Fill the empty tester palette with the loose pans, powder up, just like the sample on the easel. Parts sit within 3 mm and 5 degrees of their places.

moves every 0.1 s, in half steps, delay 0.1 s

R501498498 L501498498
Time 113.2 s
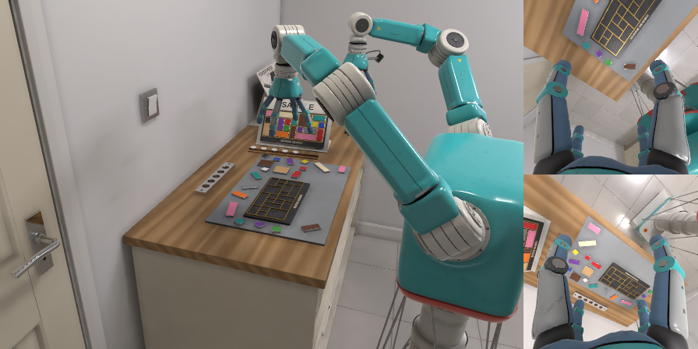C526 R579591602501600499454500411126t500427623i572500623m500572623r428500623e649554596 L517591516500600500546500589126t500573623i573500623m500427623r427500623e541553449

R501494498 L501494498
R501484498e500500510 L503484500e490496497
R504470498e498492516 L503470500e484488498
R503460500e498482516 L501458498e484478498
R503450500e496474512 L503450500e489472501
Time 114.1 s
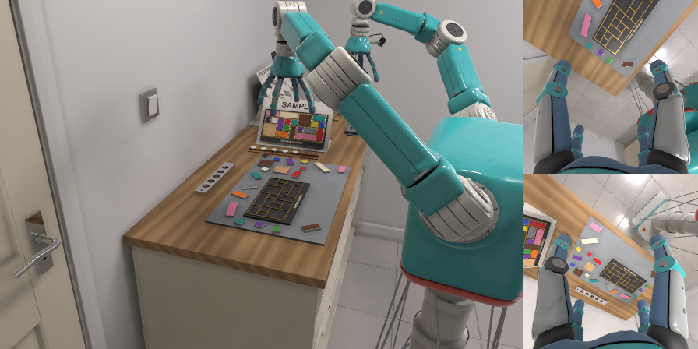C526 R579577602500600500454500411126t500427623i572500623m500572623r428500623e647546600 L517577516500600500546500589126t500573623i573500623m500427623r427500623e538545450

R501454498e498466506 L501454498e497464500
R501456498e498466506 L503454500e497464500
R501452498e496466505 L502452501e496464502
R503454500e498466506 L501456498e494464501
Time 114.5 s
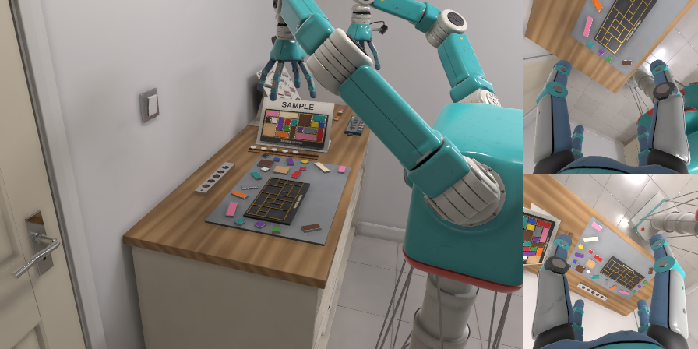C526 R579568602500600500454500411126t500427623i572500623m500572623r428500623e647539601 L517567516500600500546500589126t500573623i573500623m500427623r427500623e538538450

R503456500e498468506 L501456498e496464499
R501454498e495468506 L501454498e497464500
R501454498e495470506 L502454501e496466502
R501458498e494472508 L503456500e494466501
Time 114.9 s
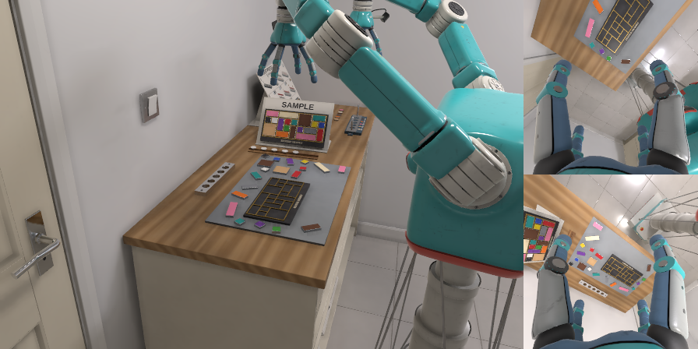C526 R579559602501600500454500411126t500427623i572500623m500572623r428500623e646532602 L517559516500600500546500589126t500573623i573500623m500427623r427500623e537530451

R500464500e497474510 L501462498e491468498
R503472500e497482510 L501472498e488474496
R503484500e497496510 L501486498e491490498
Re496506505 Le496500499
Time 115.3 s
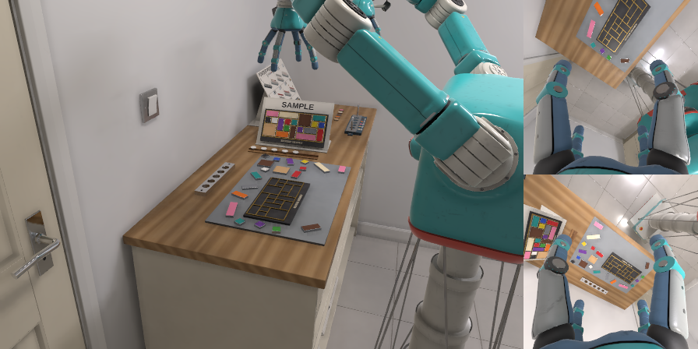C526 R579551602501600500454500411126t500427623i572500623m500572623r428500623e645526604 L517551516500600500546500589126t500573623i573500623m500427623r427500623e535523451

hold
hold
L503494500
R502496497
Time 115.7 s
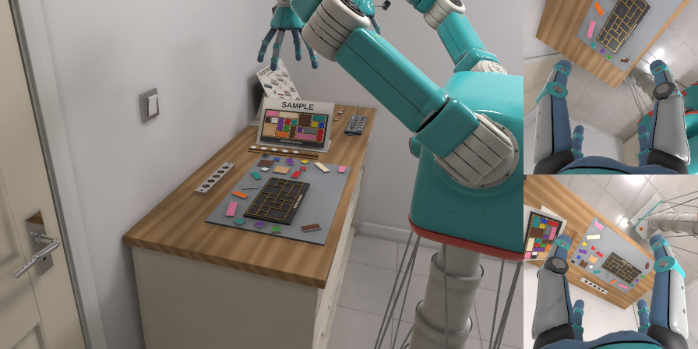C526 R579550603501600500454500411126t500427623i572500623m500572623r428500623e644527605 L517551516500600500546500589126t500573623i573500623m500427623r427500623e535523450

B500500502
B499500507
B498500515
B498500523
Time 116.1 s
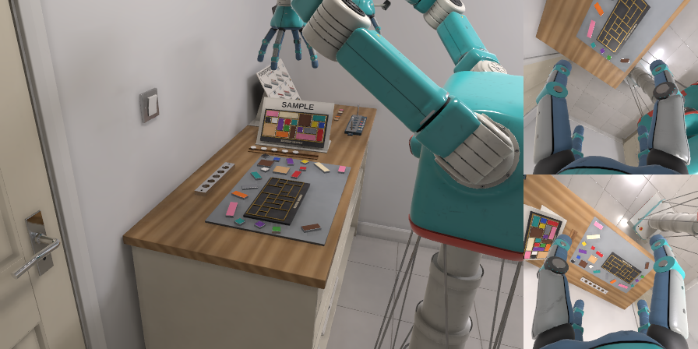C526 R579550602501600500455500411126t500427623i572500623m500572623r428500623e644527605 L517550515500600500545500589126t500573623i573500623m500427623r427500623e535523450

R502496497 L504496495 B497501529
B496502535
B496503542
B495504548
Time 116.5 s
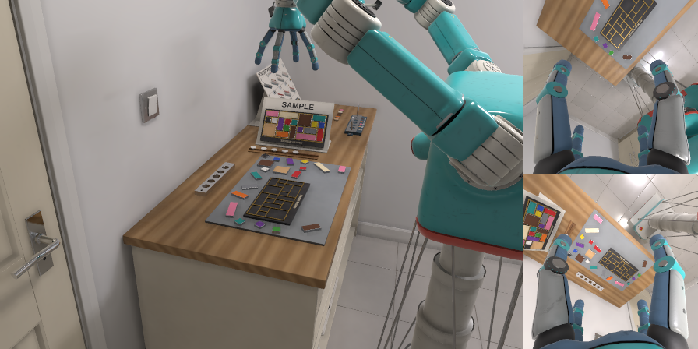C526 R571550598501600500462500408126t500427623i572500623m500572623r428500623e635527606 L516550506500600500538500592126t500573623i573500623m500427623r427500623e539523443

R498498499 L498498499 B495505553
B494507561
B493508567
R501496498 L501496498 B493510573
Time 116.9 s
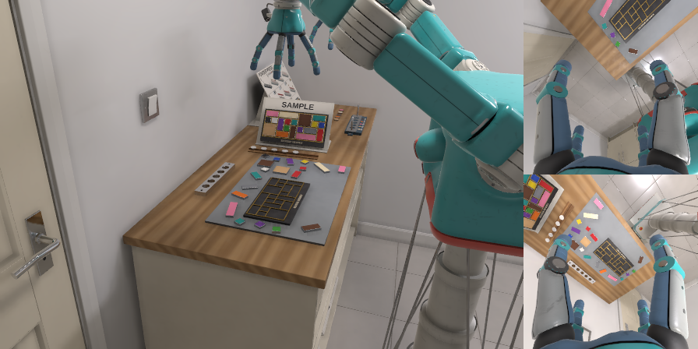C526 R556550589501600500475500403126t500427623i572500623m500572623r428500623e619527606 L514550491500600500525500597126t500573623i573500623m500427623r427500623e546523431

L501496498 B493512579
L500498497 B492514583
R500498500 B492516588
R503498500 B492518594
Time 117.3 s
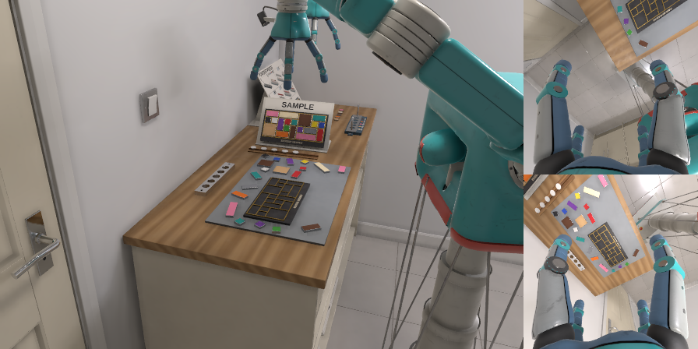C526 R538550573501600500494500400126t500427623i572500623m500572623r428500623e597527602 L516550469500600500506500600126t500573623i573500623m500427623r427500623e559523417

B493521598
R501498498500498500500 L501498498 B494523603
B495525606
B495527605
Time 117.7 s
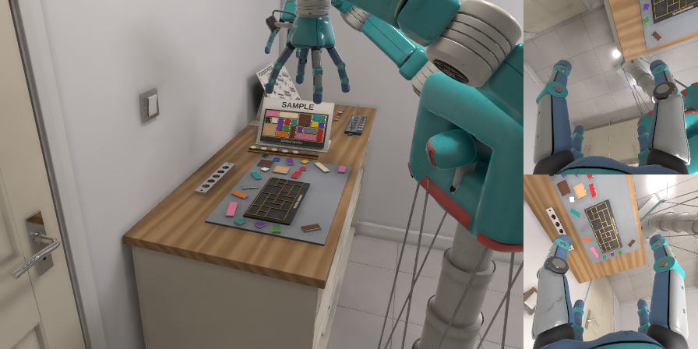C526 R522550551500600500517500401126t500427623i572500623m500572623r428500623e572527592 L524550444500600500483500599126t500573623i573500623m500427623r427500623e578523403

B495530601
B495532597
B495535596
B495537593
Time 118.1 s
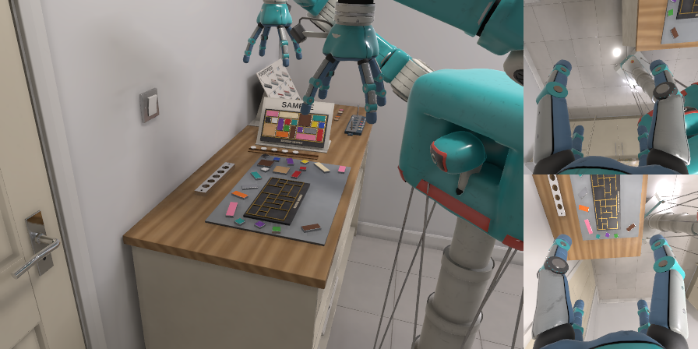C526 R509550524501600500540500408126t500427623i572500623m500572623r428500623e546527573 L536550421500600500461500592126t500573623i573500623m500427623r427500623e600523392

L500498497 B495540589
B495543584
B495545576
B495548567
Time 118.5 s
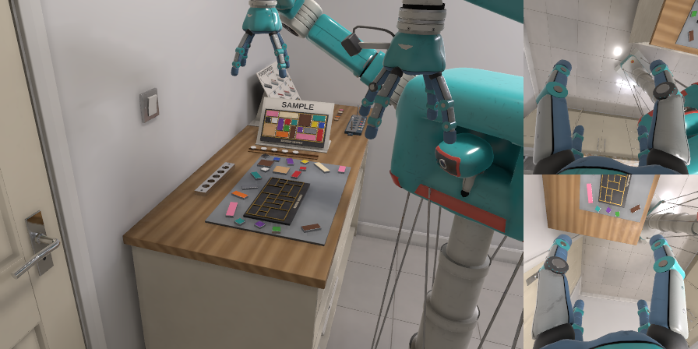C526 R501550488500600500564500423126t500427623i572500623m500572623r428500623e525527549 L557550396500600500436500577126t500573623i573500623m500427623r427500623e623523387

B495550564
B495553562
B494555552
B494557546
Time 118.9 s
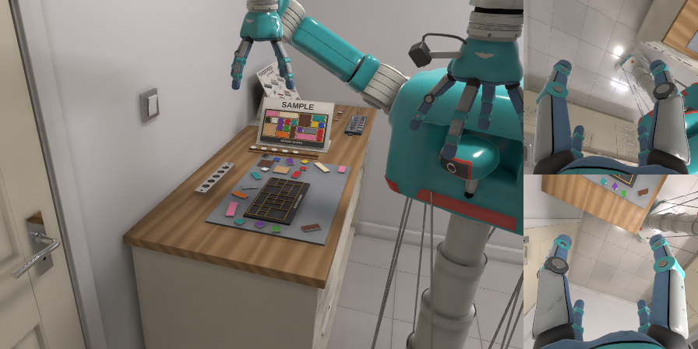C526 R502550462500600501578500437126t500427623i572500623m500572623r428500623e512527526 L574550383500600500422500563126t500573623i573500623m500427623r427500623e641523387

R500496510498502499500 B494558549
B495560543
B496562525
B496563518
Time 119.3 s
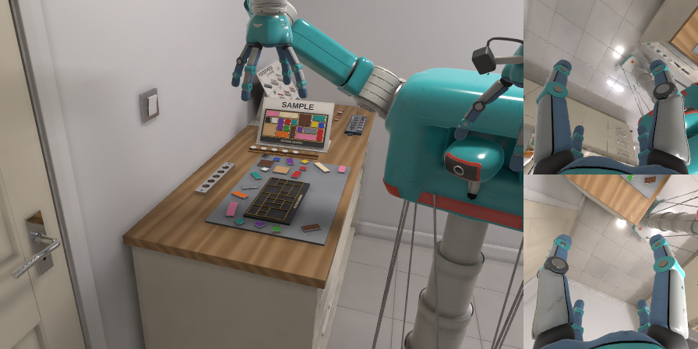C526 R505550444501600500585500448126t500427623i572500623m500572623r428500623e507527509 L587550376499600500415500552126t500573623i573500623m500427623r427500623e653523389

R498498509 L497496508 B496565509
B495566504
hold
hold
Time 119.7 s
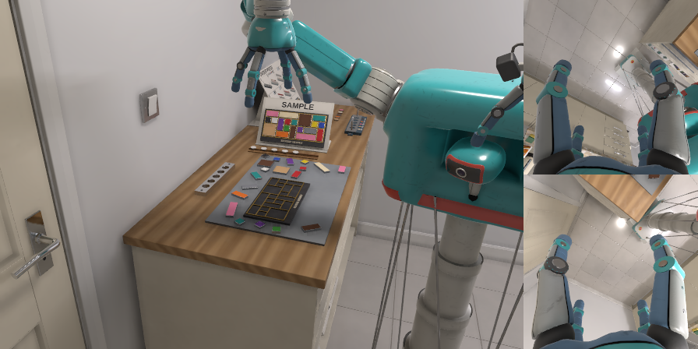C526 R506550439501600501587500451126t500427623i572500623m500572623r428500623e505527504 L590550374500600500413500549126t500573623i573500623m500427623r427500623e656523390

hold
hold
hold
hold
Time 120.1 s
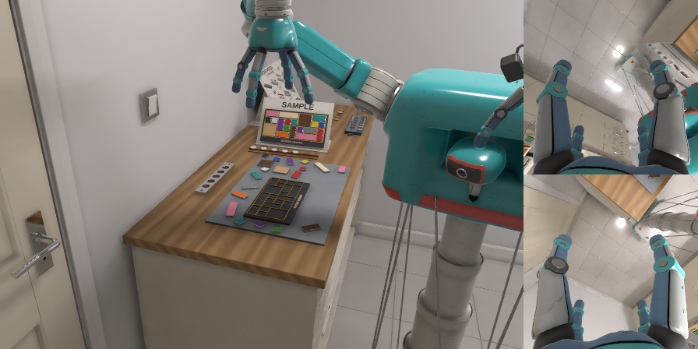C526 R506551437501600501588500452126t500427623i572500623m500572623r428500623e505527503 L591550373500600500412500548126t500573623i573500623m500427623r427500623e657523390

hold
L500498500
hold
hold
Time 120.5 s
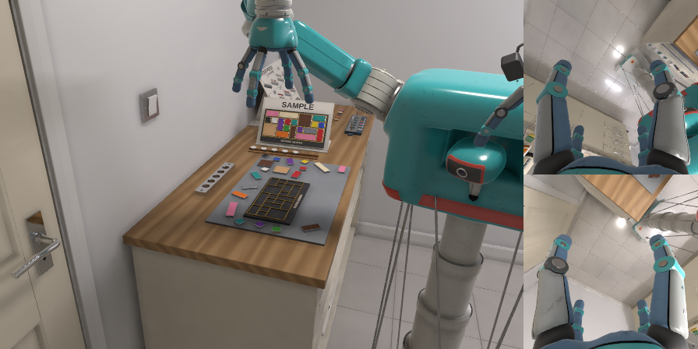C526 R506550438501600500588500452126t500427623i572500623m500572623r428500623e505527503 L591550373500600500412500548126t500573623i573500623m500427623r427500623e657523390

B499500499
B495500491
B485500480
R501498506 L501498506 B473500463
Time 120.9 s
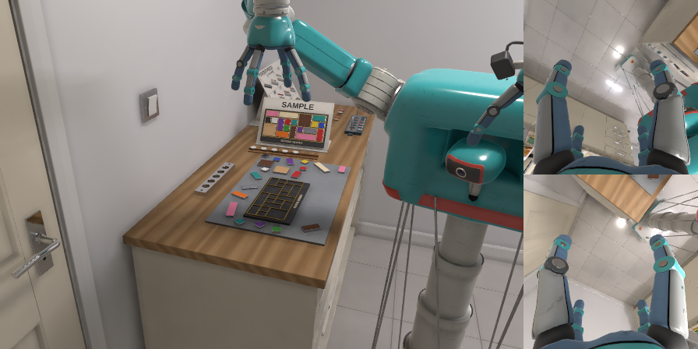C526 R505550439501600500587500451126t500427623i572500623m500572623r428500623e505527505 L589550373500600500413500549126t500573623i573500623m500427623r427500623e655523389

B467498457
L507490513 B465497445
R500498500 B465496433
L492504494 B468496429
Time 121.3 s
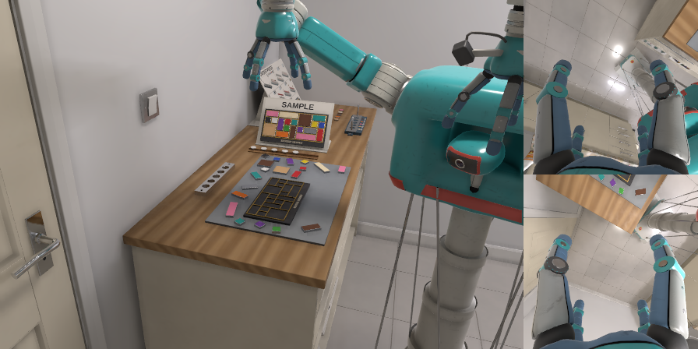C526 R510550466501600500581500441126t500427623i572500623m500572623r428500623e516527530 L585549391499600500419500559126t500573623i573500623m500427623r427500623e651523397

B475495436
B483493449
L502498494 B491492465
R495500493
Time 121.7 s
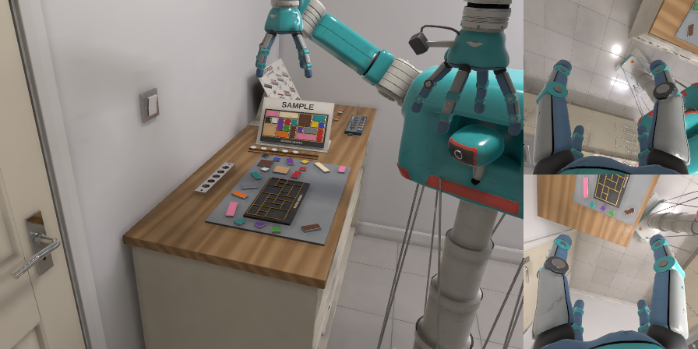C526 R513550490501600500573499431126t500427623i572500623m500572623r428500623e530527555 L579550406500600500427500569126t500573623i573500623m500427623r427500623e645523405

hold
R504496498 L506496499
hold
hold
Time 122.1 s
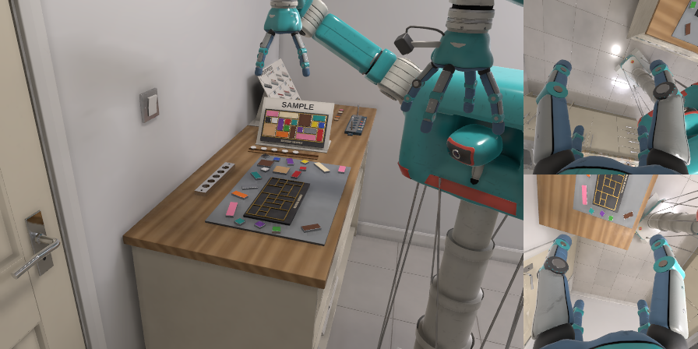C526 R514551496501600500569500428126t500427623i572500623m500572623r428500623e533527559 L575551409500600500431500572126t500573623i573500623m500427623r427500623e643523406

hold
hold
hold
hold
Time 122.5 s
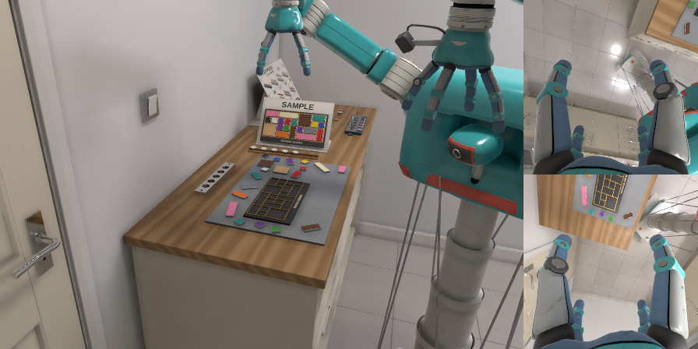C526 R514550497501600500569500428126t500427623i572500623m500572623r428500623e533527559 L575550409500600500431500572126t500573623i573500623m500427623r427500623e643523406

B500500500
Ri504500498r496500498
Ri511500495r489500495
Ri517500490r483500490
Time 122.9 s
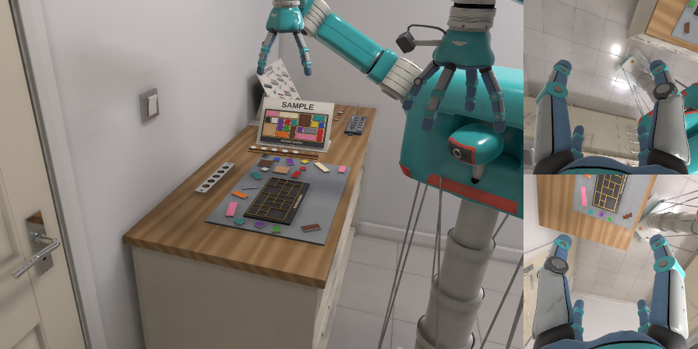C526 R515550498501600500569500428126t500427623i573500623m500572623r427500623e533527560 L576550410500600500431500572126t500573623i573500623m500427623r427500623e643523406

Ri516500490r484500490
Ri513500490r487500490
Ri508500494r492500494
Ri505500496r495500496
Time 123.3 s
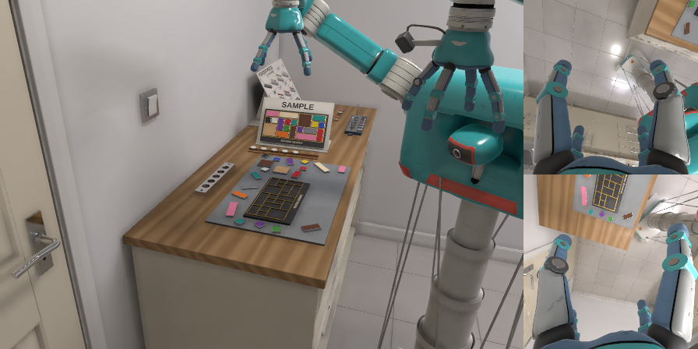C526 R514550497501600500569500428126t500427623i591500613m500572623r409500613e533527560 L576550410500600500431500572126t500573623i573500623m500427623r427500623e643523406

Ri503500498
hold
R502498501
R502500501500498500500
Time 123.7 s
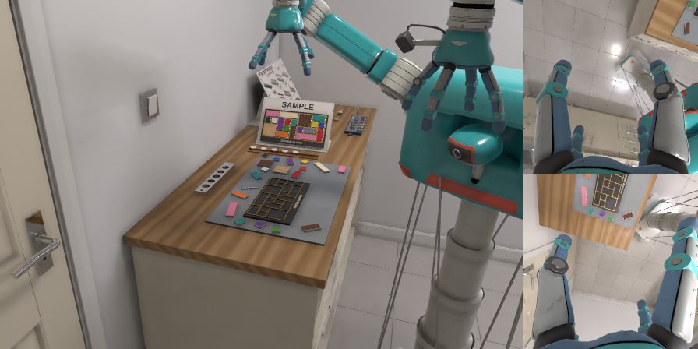C526 R514550497501600500569500428126t500427623i596500608m500572623r404500609e533527560 L576550410500600500431500572126t500573623i573500623m500427623r427500623e643523406

R500506500
R498510499501496498500
R498516496500494497500e490516497
R498520496500492497500e488520499
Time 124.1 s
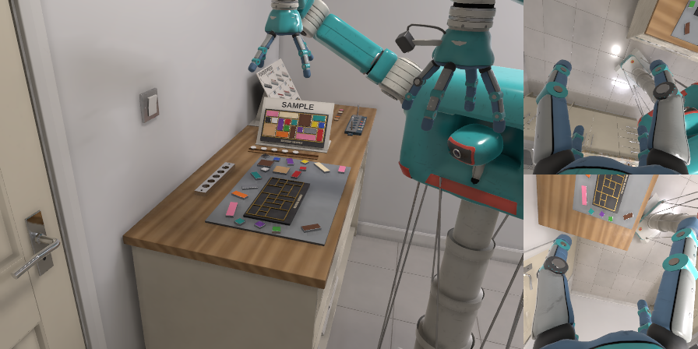C526 R514552497501600501570500429126t500427623i596500608m500572623r404500609e533527559 L576550410500600500431500572126t500573623i573500623m500427623r427500623e643523406

R497524498500492497500e487522497
R497528498500490497500e487524497
R497532495501488496500e487528497
R497536495499488494500e486530499
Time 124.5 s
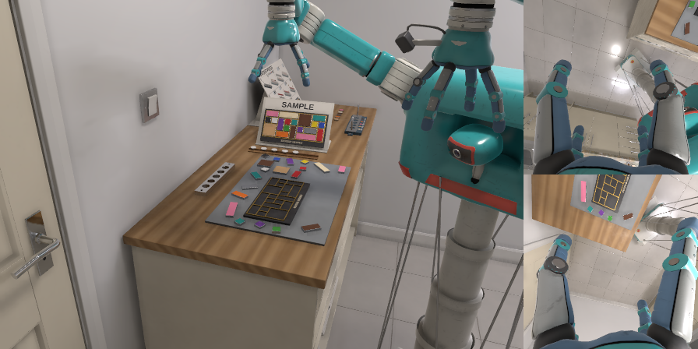C526 R513558496504600501575498434126t500427623i596500608m500572623r404500609e530532559 L576550410500600500431500572126t500573623i573500623m500427623r427500623e643523406

R495540496499488494500e484534500
R496544499499486494500e483540502
R496548499497486495500e483542502
R494550501497486495500e485546506
